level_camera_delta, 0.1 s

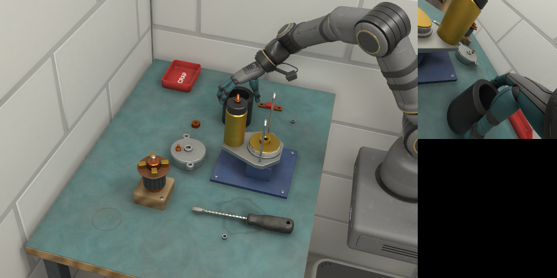R 113 833 1116, -15 99 -4, -96 -16 -24, 81, tips 11 -18 100, 18 86 104, 3 85 105. Base. Camera 901, 3 66 75, 100 -4 0

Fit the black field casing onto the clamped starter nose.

R501500500500500500474t503528505i501492503m499481503 B500500500
